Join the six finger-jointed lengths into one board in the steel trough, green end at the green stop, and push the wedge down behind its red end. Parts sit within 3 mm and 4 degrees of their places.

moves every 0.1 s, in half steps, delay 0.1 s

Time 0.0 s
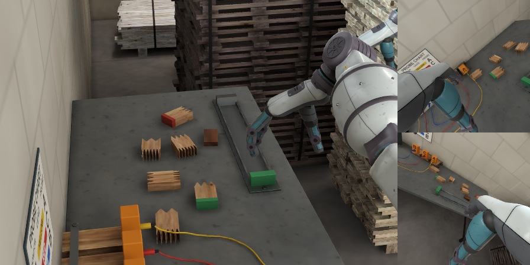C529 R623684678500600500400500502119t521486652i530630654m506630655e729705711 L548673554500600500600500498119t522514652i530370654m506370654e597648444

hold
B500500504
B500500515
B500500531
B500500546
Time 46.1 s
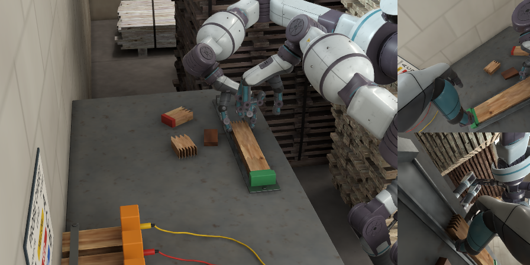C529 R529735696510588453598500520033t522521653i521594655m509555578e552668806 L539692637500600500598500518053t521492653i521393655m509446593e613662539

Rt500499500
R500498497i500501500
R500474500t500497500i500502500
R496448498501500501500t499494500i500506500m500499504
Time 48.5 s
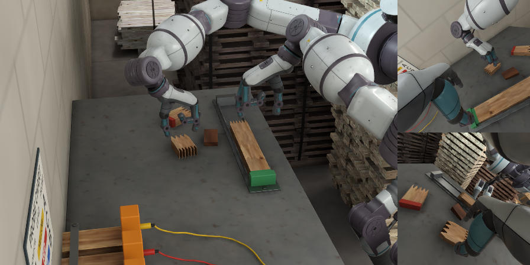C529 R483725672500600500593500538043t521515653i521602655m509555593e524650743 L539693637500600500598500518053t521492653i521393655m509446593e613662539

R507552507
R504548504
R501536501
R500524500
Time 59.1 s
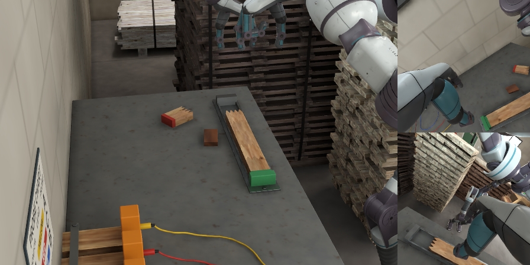C529 R527671713499600501598500518052t521508653i521607655m509554593e555590795 L538643637500600500598500518053t521492653i521393655m509446593e612642552

R480512504500508500500
R454528509500516500500
R430544514500524500500
R418550514500530500500
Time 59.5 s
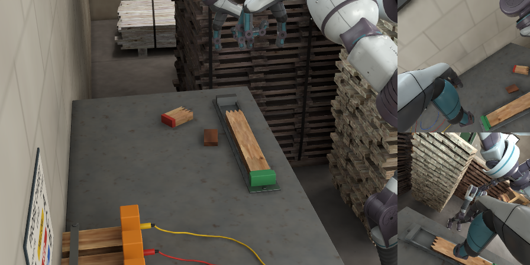C529 R523673714500600501599500513052t521508653i521607655m509554593e555591794 L539642637500600500598500518053t521492653i521393655m509446593e612642552

R417550515500536500500
R420548515500538503500
R423546515500540503500
R427548514500540503500
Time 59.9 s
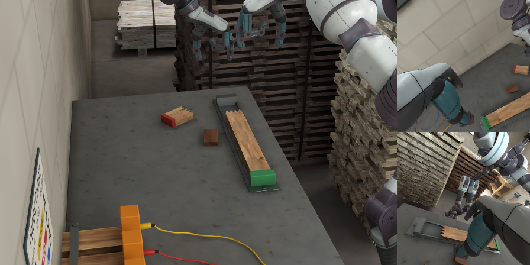C529 R507684717501600501599499490052t521508653i521607655m509554593e550595791 L538643637500600500598500518053t521492653i521393655m509446593e612642552

R430550514500540503500
R433554514500538503500
R434558513500538503500 L500500500
R438562512499538501500
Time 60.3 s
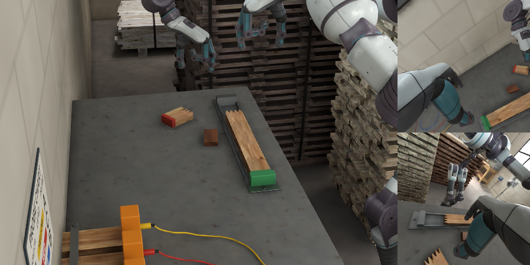C529 R492694720501600501593499463052t521508653i521607655m509554593e547601787 L538643637500600500598500518053t521492653i521393655m509446593e612642552

R443572511500540503500
R447580510498538504500
R458586507498534504500
R473586505500530503500
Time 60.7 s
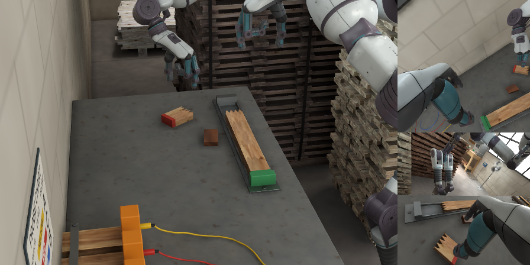C529 R480708722501600501580500439052t521508653i521607655m509554593e543608784 L538643637500600500598500518053t521492653i521393655m509446593e612642552

R486576502500520503500
R494560500497512503500
R499534499e496510496
Re500502500
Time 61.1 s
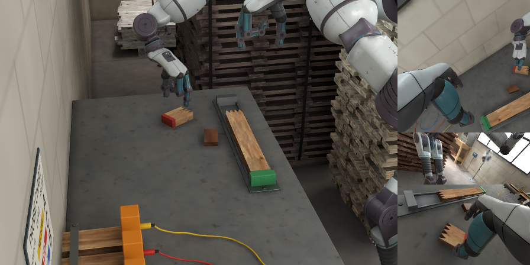C529 R476723723501600500569500428052t521508653i521607655m509554593e541616782 L538643637500600500598500518053t521492653i521393655m509446593e612642552

hold
R501498501501500501500
hold
hold
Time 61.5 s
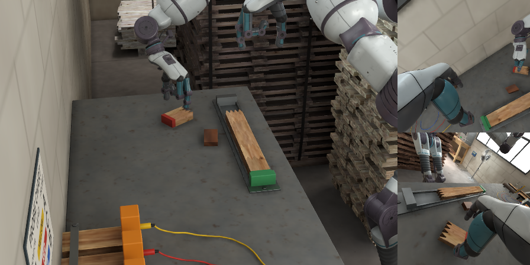C529 R476725723500600500569500428052t521508653i521607655m509554593e541616782 L538643637500600500598500518053t521492653i521393655m509446593e612642552

R500520500t500503500i500497500
R500540500t500506500i500494500
R501554501t500510500i500491500
R500550500t500511500i500489500
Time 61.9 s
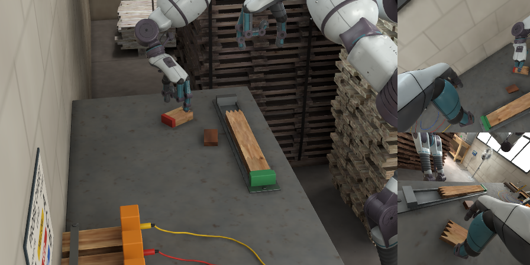C529 R477728723500600500569500427048t521511653i521605655m509554593e540618781 L539643637500600500598500518053t521492653i521393655m509446593e612642552

R500538500t500510500i500489500
R500522500t500509500i500495500
R501510499t500501500i500496500
Rt501510498i502487498m500500497
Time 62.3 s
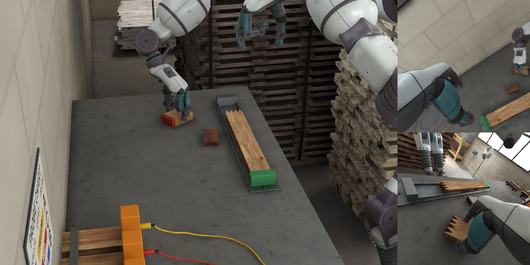C529 R476736723500600500569500427034t521520654i521595655m509554593e539622779 L538643637500600500598500518053t521492653i521393655m509446593e612642552

Rt502519497i503479496m500499496
Rt502523496i503478495m500499496
Rt502525495i503476495m500500496
Rm500500496
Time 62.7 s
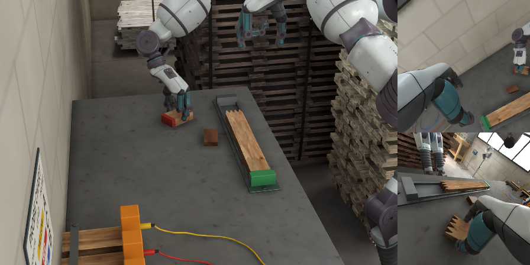C529 R477737723500600500569500427032t521520653i522593654m509554590e539623779 L538643637500600500598500518053t521492653i521393655m509446593e612642552

Rm500500496
Rm500500496
hold
Rm500500496
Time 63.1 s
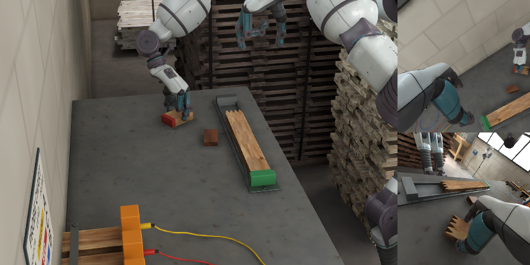C529 R477737723500600500569500428032t521521653i522593654m509554584e539623779 L538643637500600500598500518053t521492653i521393655m509446593e612642552

hold
R500486500
R501462501m500501498
R504436502500512500500e519458531
